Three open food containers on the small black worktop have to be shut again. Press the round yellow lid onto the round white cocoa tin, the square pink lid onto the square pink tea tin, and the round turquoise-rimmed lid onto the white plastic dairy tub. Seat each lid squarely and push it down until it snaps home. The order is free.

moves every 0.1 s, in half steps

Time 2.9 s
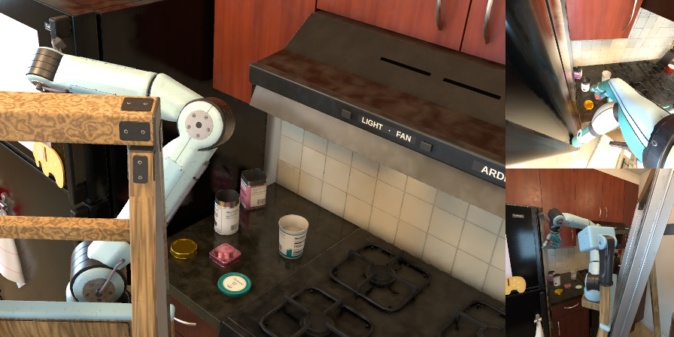C530 R413679616481586548596505528096t515488623i521606624m504606625r487607622l472604602e485649551

R499498497
R512510502500496500500t500503501i500497501m500496500r500496500l500497501
R533528508501490503500t500504501i500498501m500499500l500497502
R562552517502484505500t500515503i500493502m500496500e580558481
R585574523504478508500t500501500i500498500r500499500l500501500e607582465
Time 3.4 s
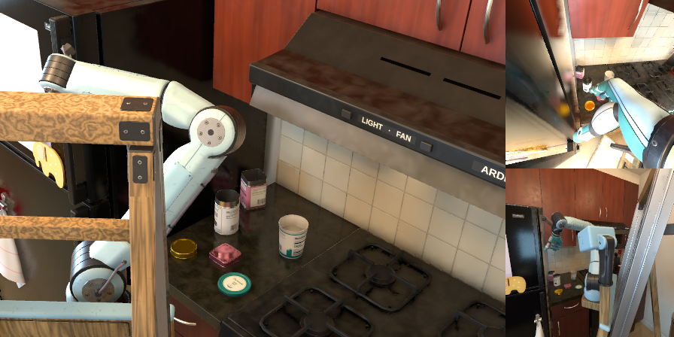C530 R419684618477585547594507533089t515497625i521599626m504603625r488603622l472602604e491653551

R598590528506474502500t500507501i500498500l500499500e614598463
R598600534507472494500t500494499i500504499e612608475
R591606542507474486500
R582610550508474479500t500495499
R574612553505474474500
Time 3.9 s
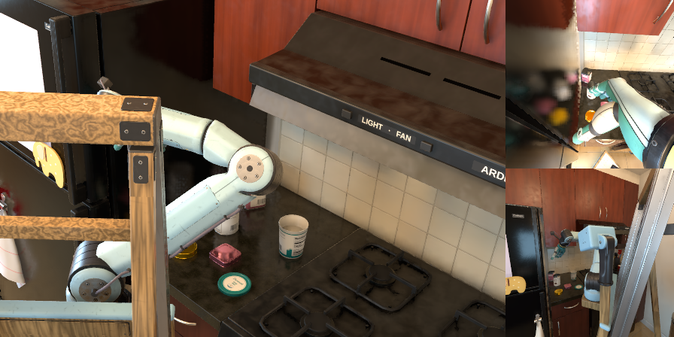C530 R438704627474585546586499551094t515492624i521601626m504602625r488602622l473598606e512673546

R568616557504472472500
R562618562503470469500
R557620564503468469500
R553618563502464467500e542592507
R549616559500462466500e538592506
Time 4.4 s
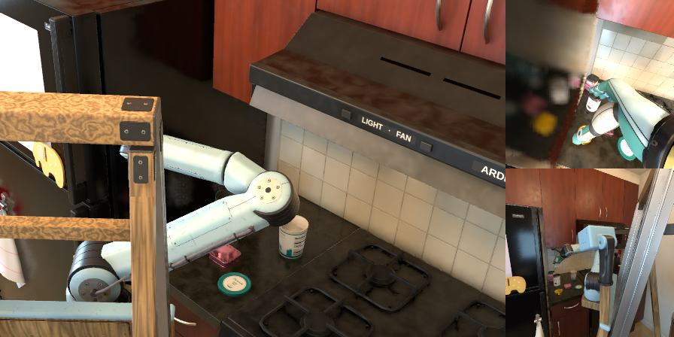C530 R451729639482589542571482568095t515492624i521602626m504602625r488602622l473598606e523691547

R542612552498462465500e533582504
R537606544496462464500e525572501
R532600535496462464500
R529594526496462464500
R525588518496462464500
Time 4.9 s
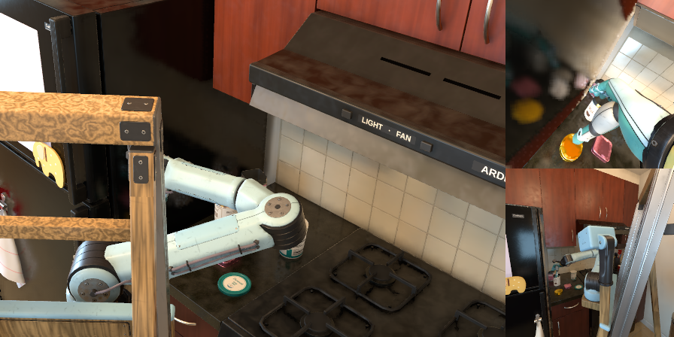C530 R458750647493593536544470585095t515492624i521602626m504602625r488602622l473598606e528706547

R524584509494462464500e511536483
R521578501494462466500e510532478
R518576496495462466500
R515570493495460468500
R514568490494458470500e506514468
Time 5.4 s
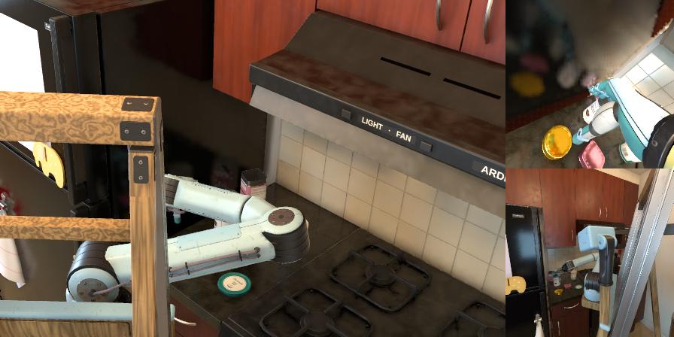C530 R463764648505594533515467593095t515492624i521602626m504602625r488602622l473598606e530712542

R511564487493456472500e504506465
R509560486493456474500e500500472
R507556488492456476500
R503552491494454476500
R501548492493454478500
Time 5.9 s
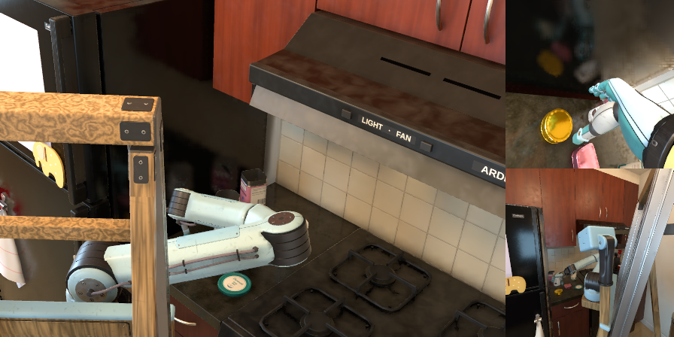C530 R465778646513594531476473593095t515492624i521602626m504602625r488602622l473598606e530711537

R498546493491454479500e487452506
R498542495490454481500e480440518
R498540495490454481500e475430527
R497538497487452482500e468416539
R495536496485452482500e456404556
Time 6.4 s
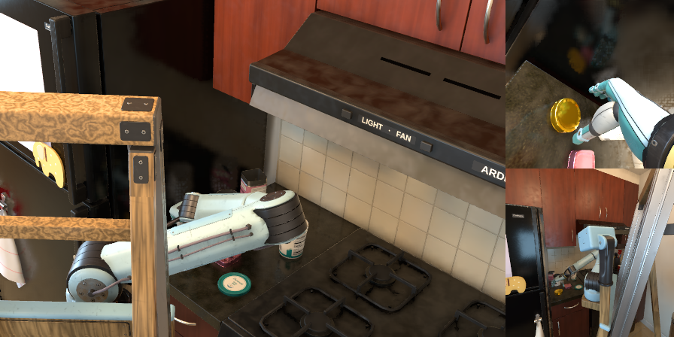C530 R465787645516594529444485581095t515492624i521602626m504602625r488602622l473598606e526699541

R497530497485456484500e443394568
R497526497484460486500
R497520497487466489500
R496514499488472491500
R498508499491482495500
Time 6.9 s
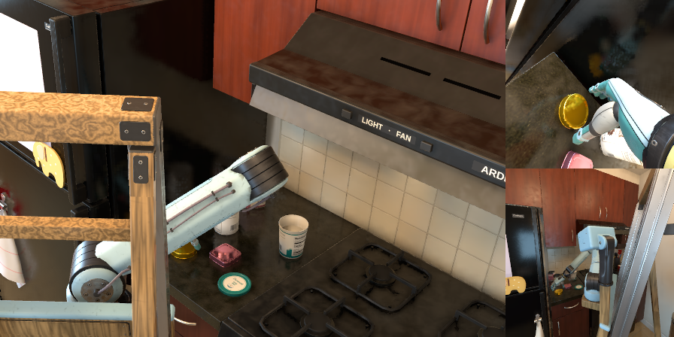C530 R465792644518595524424498565095t515492624i521602626m504602625r488602622l473598606e515679554

R498502499495490496500
hold
hold
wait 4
R497496497
hold
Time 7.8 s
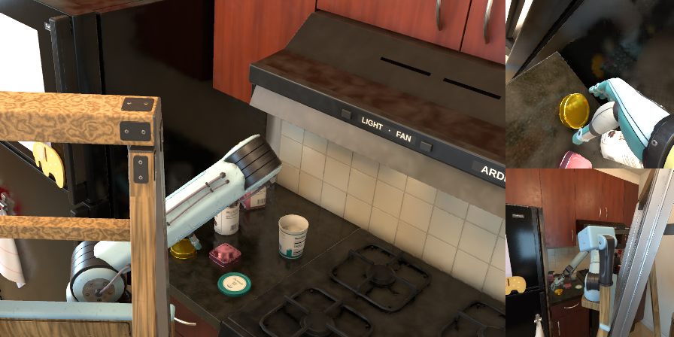C530 R465793644518595523422500563095t515492624i521602626m504602625r488602622l473598606e511675558

hold
hold
R497510497
R495522496
R495534496
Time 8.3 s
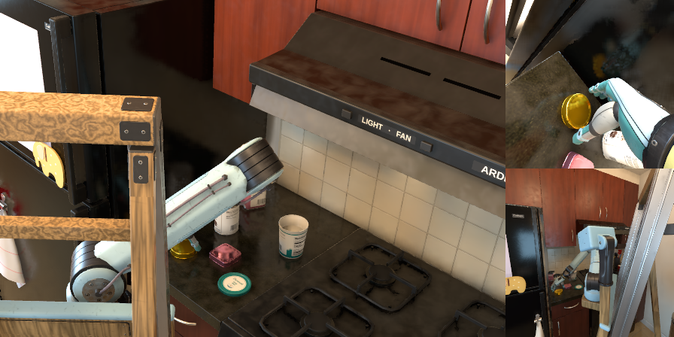C530 R465795644518595523422500563095t515492624i521602626m504602625r488602622l473598606e512677558

R495536496
R496532499
R496524499t500502500i500501500m500498500r500499500l500497501
R498516499t500505500i500497500m500495500r500495500l500495502
Rt500506500i500494500m500495500r500492500
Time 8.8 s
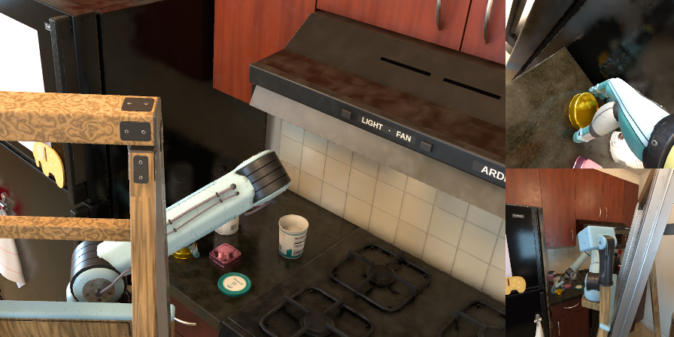C530 R464800644518595523422500563088t515496624i521598627m504598625r488599622l473591608e517685559

R499504497t500505500i500492499m500495500r500495500l499501500
Rt500505500m500495500r500495500
Rt500501500i500503499m500499500
R498498499t500508501i500499501m500499500r500497500
Rt500516501i500494502m500497500
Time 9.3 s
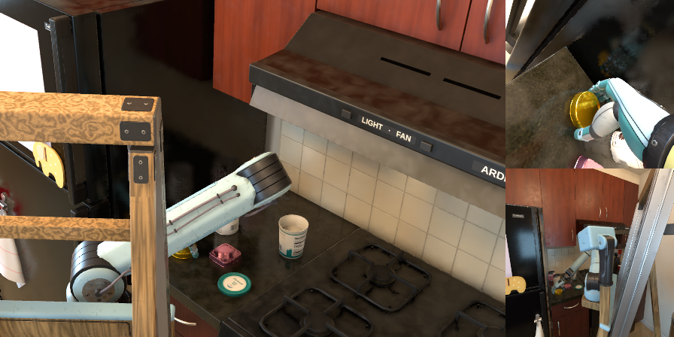C530 R464801643518595524422499563081t515500625i521597625m504595625r488592622l472593608e517686559

Rt501521501i500489502m500494500
hold
Rt501519500i500488501m500492500r500499500l500499500
hold
Rr500499500
R498490499
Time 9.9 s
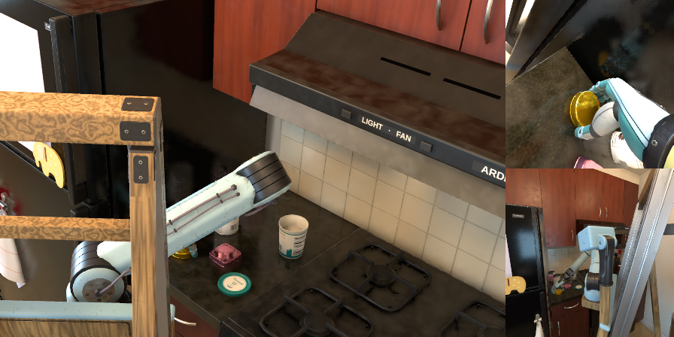C530 R464801644518595523422499563078t515502625i521596626m504595625r488591622l472592608e517685559

R499476497
R500454500
R503428503503502499500
R511406511504504500500
R522390521506506500500
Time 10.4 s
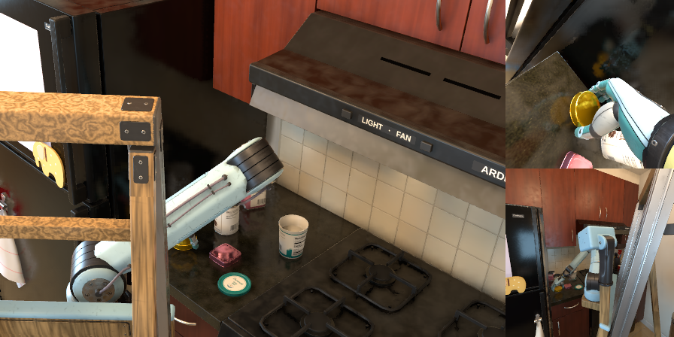C530 R465791644519595524423499564078t515502625i521596626m504595625r488591622l472592608e510674557

R534384534507508498500
R547388545507508498500e400396493
R558398556507508498500e404412507
R567408566509508499500e416434518
R575422573509508499500e438460528
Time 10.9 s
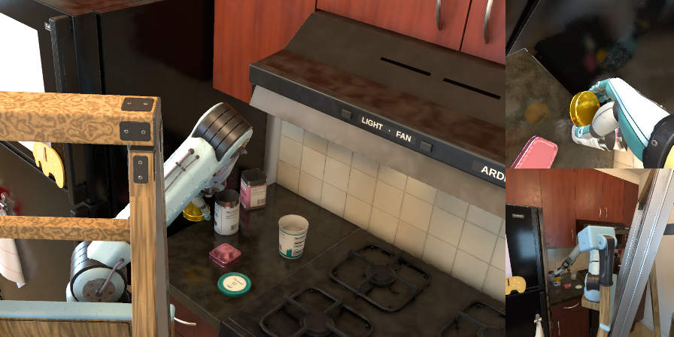C530 R475770654521594528426496567078t515502625i521596626m504595625r488591622l472592608e492655556

R581436579509508499500
R581454579507506498500
R577472574507506498500
R566486563505504498500
R552498549505504498500
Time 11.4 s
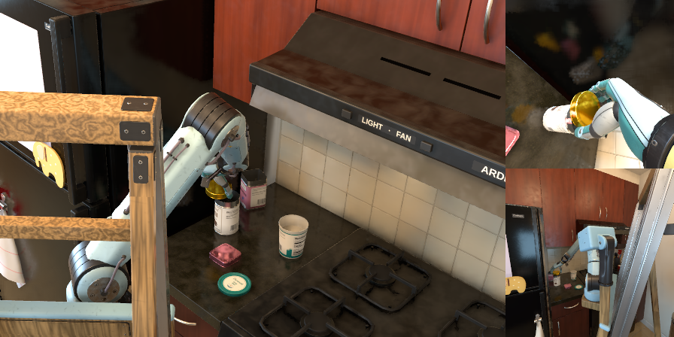C530 R491761669522592531429493570078t515502625i521596626m504595625r488591622l472592608e488654563

R535502532
R519502518
R506500507
hold
hold
hold
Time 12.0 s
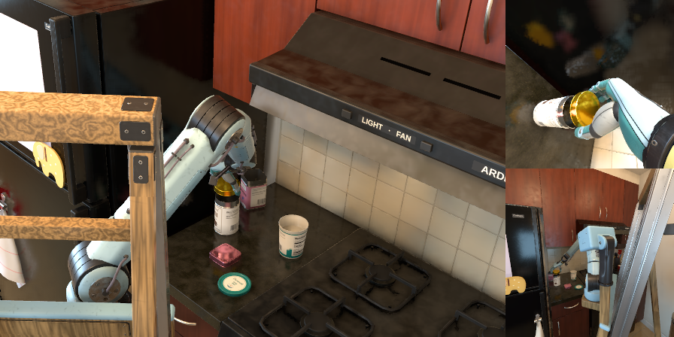C530 R496762674523592532430493571078t515502625i521596626m504595625r488591622l472592608e490657566

R500512496501502498500
R500524494
R500532494
R500532496
R501526496
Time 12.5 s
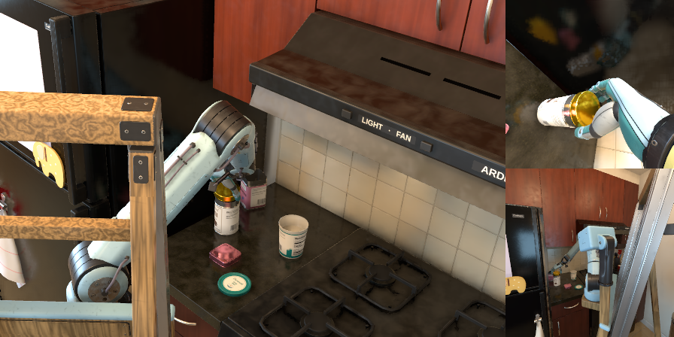C530 R496767673524592532431493572078t515502625i521596626m504595625r488591622l472592608e493660566

R501520498
R499512504t500518500i499487502m501492500
R499506508
R499504508495500502500
R500502506488500504500
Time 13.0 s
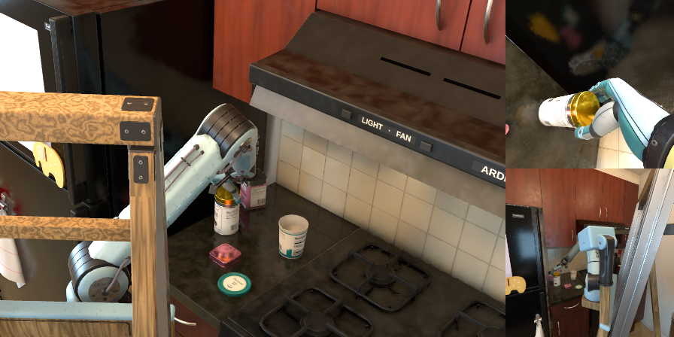C530 R496770674524592531431494572078t515502625i521596626m504595625r488591622l472592608e495662568

R500502506482500504500
R500504504482500504500
R499510502486500503500
R499516497
R497514497
